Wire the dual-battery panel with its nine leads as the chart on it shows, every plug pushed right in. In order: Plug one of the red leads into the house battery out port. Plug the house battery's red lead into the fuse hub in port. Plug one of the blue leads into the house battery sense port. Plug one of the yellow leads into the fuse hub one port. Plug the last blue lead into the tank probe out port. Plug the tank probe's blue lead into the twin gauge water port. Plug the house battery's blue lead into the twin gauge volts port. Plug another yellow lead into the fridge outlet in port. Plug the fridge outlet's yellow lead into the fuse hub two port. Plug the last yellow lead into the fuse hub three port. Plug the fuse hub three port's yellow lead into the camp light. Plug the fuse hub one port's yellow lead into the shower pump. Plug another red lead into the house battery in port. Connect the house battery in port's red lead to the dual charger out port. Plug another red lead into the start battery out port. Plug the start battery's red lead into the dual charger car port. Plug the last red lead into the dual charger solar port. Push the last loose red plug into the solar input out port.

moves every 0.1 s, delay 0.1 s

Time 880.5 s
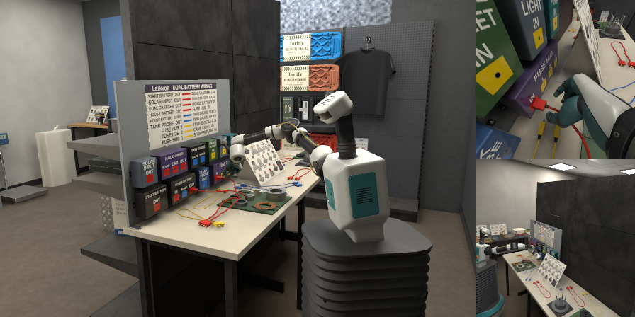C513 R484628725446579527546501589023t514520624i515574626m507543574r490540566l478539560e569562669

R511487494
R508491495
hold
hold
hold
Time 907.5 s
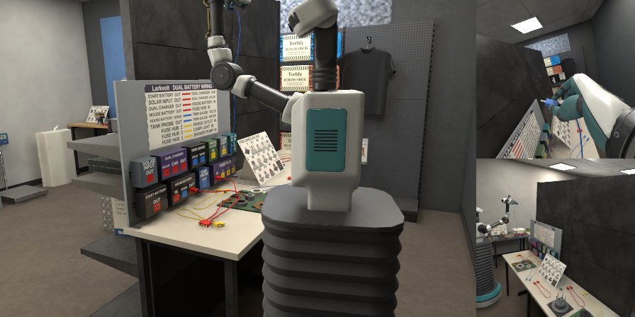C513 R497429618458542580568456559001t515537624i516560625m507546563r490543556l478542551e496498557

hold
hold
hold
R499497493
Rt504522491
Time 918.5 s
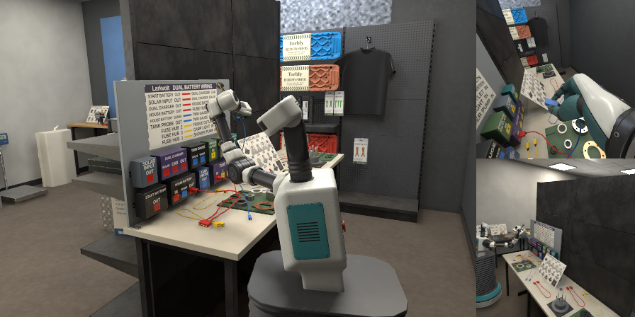C513 R502547670477566571585479548001t516536624i516559625m507546563r490543556l478542551e507591593

R473550512491493502500
R468550505491491502500
R465549501491491502500
R465548498491490503500
R464548496490490503500
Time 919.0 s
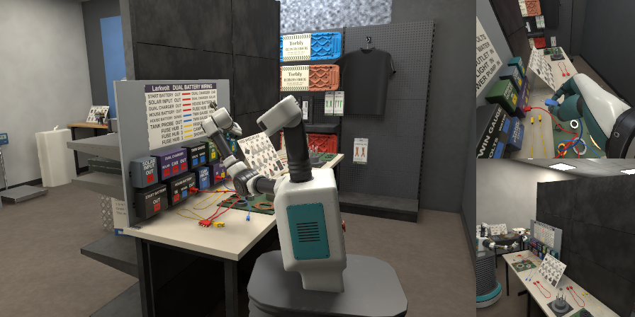C513 R487573674466575557579489561001t516536624i516559625m507546563r490543556l478542551e512604596

R464548494490489504500
R464548492490490504500
R465548490491490505500
R466548488490490505500
R467548486490490506500
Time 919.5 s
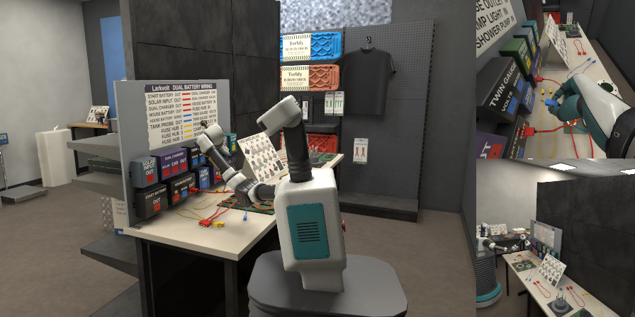C513 R468598670453580537567505574001t516536624i516559625m507546563r490543556l478542551e514615594

R467548485490490506500t504522491
R468549483490491507500
R468548482489491508500
R473544482489493508500
R477539482490494507500
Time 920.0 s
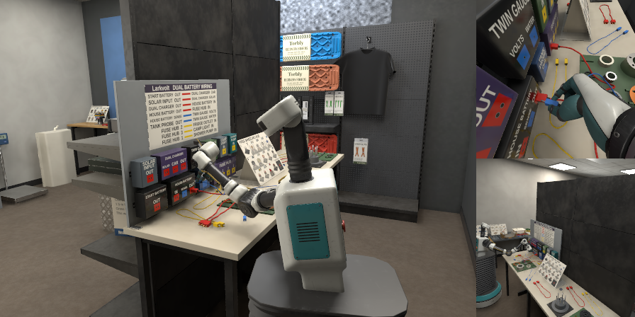C513 R452623662440579515554526580001t516536624i516559625m507546563r490543556l478542551e517625591

R483529485492496506500
R488519489494497504500
R494509494
R499502496499499501500
R501498498
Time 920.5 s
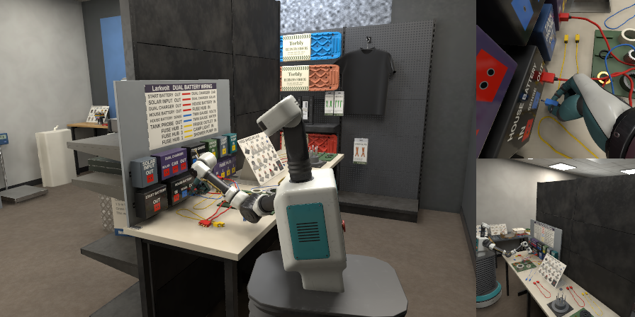C513 R444635656434575503547538579001t516536624i516559625m507546563r490543556l478542551e518630589

hold
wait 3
R501497500
hold
hold
hold
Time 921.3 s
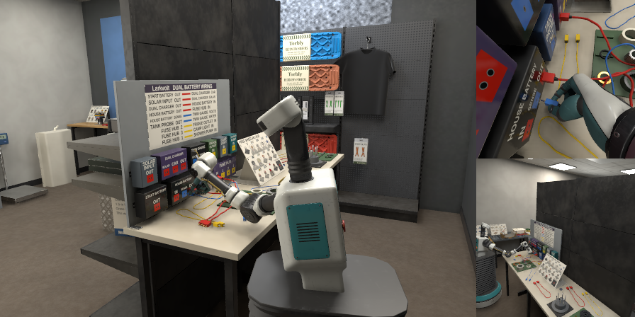C513 R445635656434575503547538580001t516536624i516559625m507546563r490543556l478542551e519630589

R499497499501498501500t502522491
R498498500501496501500
R498499501501495502500
R498499501501495502500
R498498500
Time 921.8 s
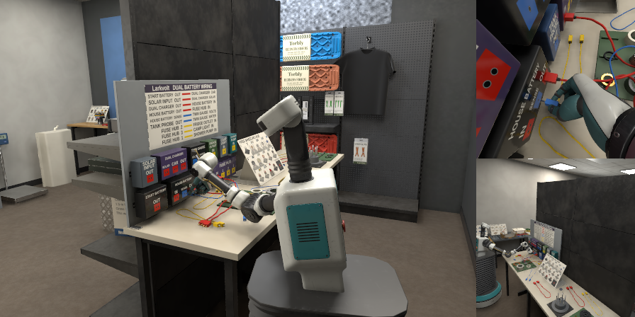C513 R444635657433574500542538582001t516536624i516559625m507546563r490543556l478542551e519630590

R499498499
R499498500
R498498500
R498498500
R498498500
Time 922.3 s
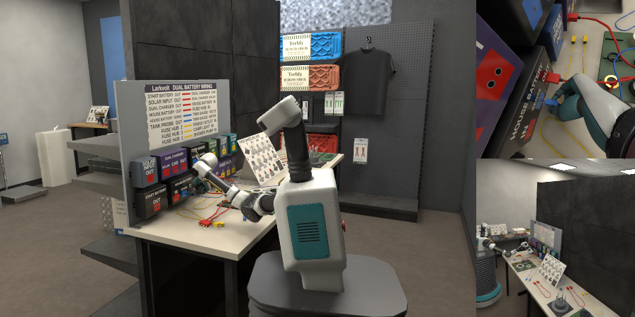C513 R442635658432573499540538583001t516536624i516559625m507546563r490543556l478542551e519630590

R499498500
R498497500
hold
hold
hold
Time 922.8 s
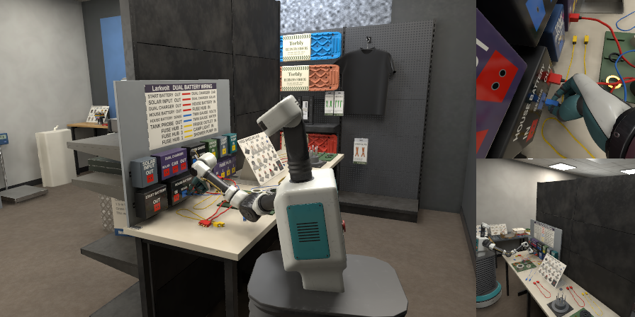C513 R441635658432573500541538583001t515536624i516559625m507546563r490543556l478542551e518629589

hold
hold
hold
hold
hold
R499499498501501503500t504527488i505472486
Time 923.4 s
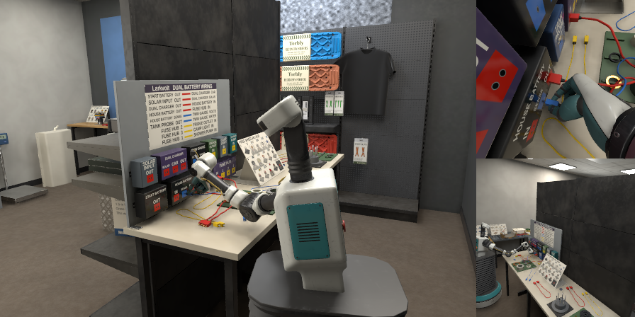C513 R441635658432574500541538583001t515537624i516559625m507546563r490543556l478542551e518629589

R498500498502502505500i505471485
R497501498502501504500t504528487
R495499499
R495498500t503530486i505472487
R496497501
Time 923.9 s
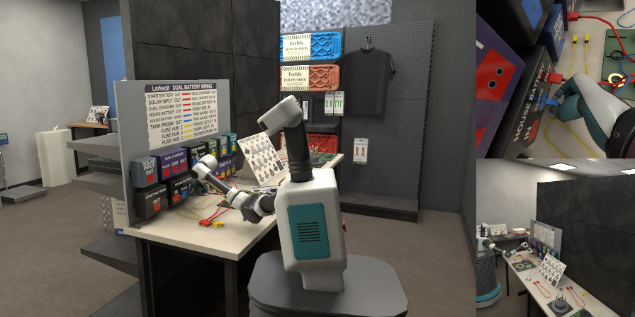C513 R440635658429571502540538583001t515537624i516559625m507546563r490543556l478542551e519631589

R496495500
R496494499
R494496497
R493498497
R493499497
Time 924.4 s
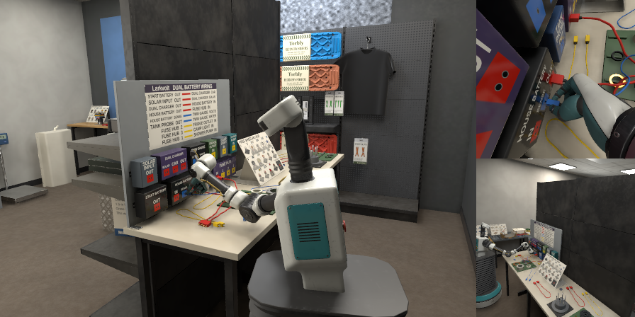C513 R440635659430571502541538583000t513538624i516560625m507546563r490543556l478542551e517630589

R493500499
R493499500
R493498501
hold
R493498499
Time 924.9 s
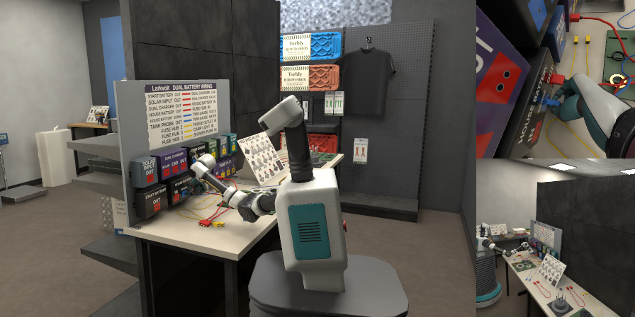C513 R439635659430571502541538583000t512538623i516560625m507546563r490543556l478542551e516629588

hold
hold
R492498497
R491498496
R491499496
R491500497
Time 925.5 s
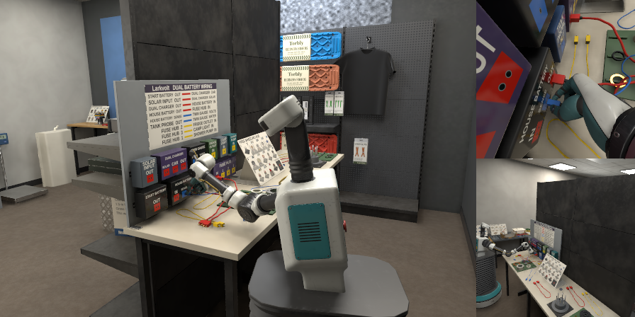C513 R439635659430571503542538583000t512539623i515561625m507546563r490543556l478542551e515629588

R492500499
R494498499
R494497499
R494496499
R494497498
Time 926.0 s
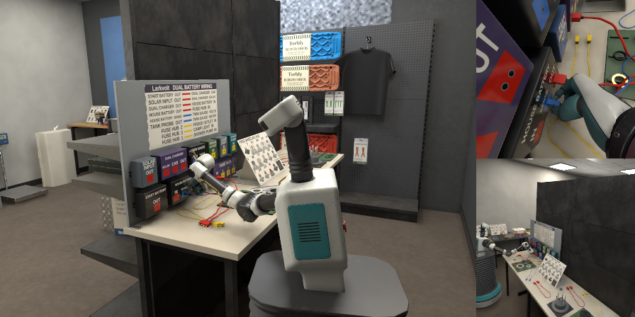C513 R438635659430571502541538583000t512538623i515561625m507546563r490543556l478542551e514629588

R493498498
hold
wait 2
R498499498t503515495i503484495
R501500498t501500500i500499500
R502500499t500498500i500502500
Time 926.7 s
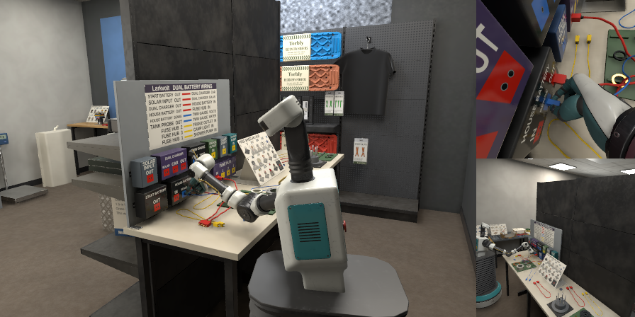C513 R438635659430571502541538583001t512538624i516561626m507546563r490543556l478542551e515629588

R502500498t499496500i499504500
Rt500491500i499507500m500500502r500499502l500499501
Rt502490500i500507499m500498506r500499504l501498505
R502497499t502493500i500502499m500499504l500499503
Ri500499500m499499506r500499506l501498503
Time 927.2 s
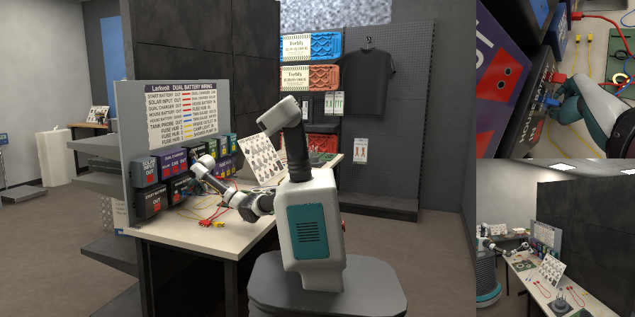C513 R438636659429570502540538583014t513528624i515569625m507544566r490542559l478540554e517630589

Rt501500500m499500506r500499505l501498503
Rr500499505
Rt501500501m500499503r500500502
R504497497t501498501i500501500m500500502r500500502l500500501
R510496495r500500501l500500501
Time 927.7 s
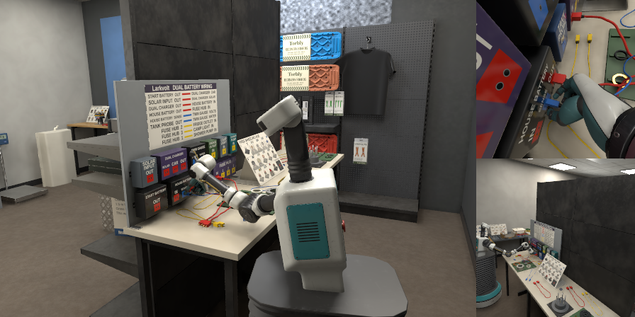C513 R439635659429570502540538583014t515527624i515568626m506543573r490540565l479538558e517630589

R516491494
R520484493l500501501
R522479492
R523477492499501500500
R519477491501499498500
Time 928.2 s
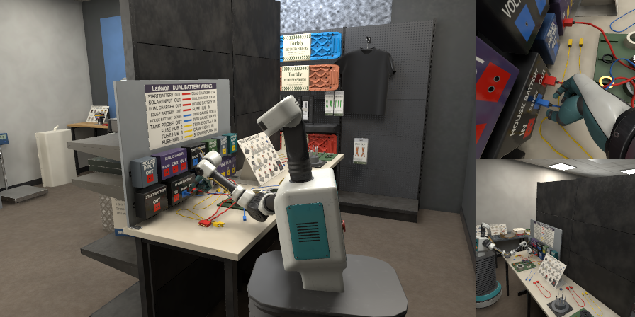C513 R447630657429570502540538583016t515525625i515569626m506543574r490540566l478539559e525631593

R512479490505495494500
R502485487509490488500
R492490485511487484500
R485493480512485480500
R482493476512484478500
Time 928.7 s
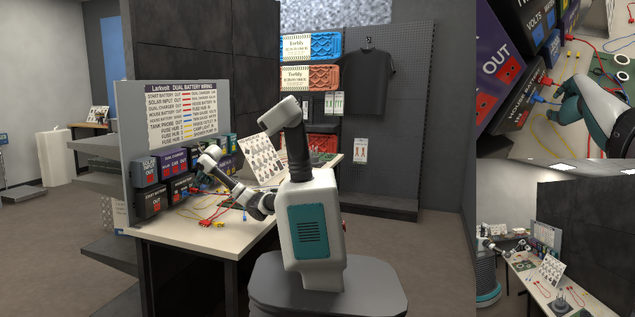C513 R449623651441581503534522592016t515525625i515569626m506543574r490540566l478539559e524630593

R481492472512484477500
R482490468511484476500
R482489464510484476500
R482488460508483476500
R483490456507483476500
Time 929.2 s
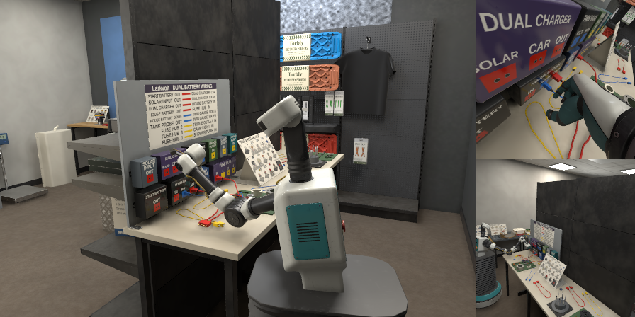C513 R442620637475596508510495599016t515525625i515569626m506543574r490540566l478539559e503630577

R483493453506482475500
R483496449506481476500
R482499447504480477500
R482502444503479478500
R482505443502478479500
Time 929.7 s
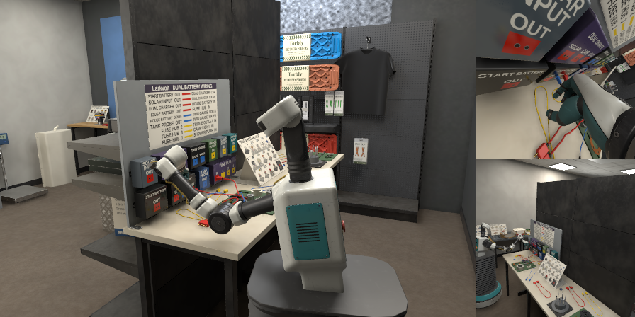C513 R435619614511598515475488596016t515525625i515569626m506543574r490540566l478539559e488628558

R482508442502477480500
R483509443501477481500
R484509446501478483500
R487507452500480486500
R490506461500483489500
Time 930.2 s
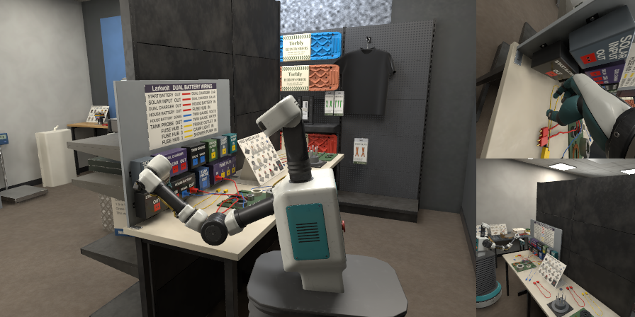C513 R427623587533590527438499579016t515525625i515569626m506543574r490540566l478539559e483629536

R493503472500488493500
R496502482500492496500
hold
R501499497
R501498499
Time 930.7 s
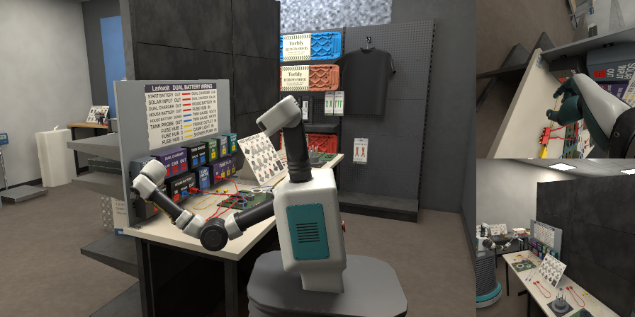C513 R425625577537587533427505568016t515525625i515569626m506543574r490540566l478539559e482630527

hold
R501497499
R501492499e500493501
R501485499e502484501
R502476498e504474501
R502470498e504469501
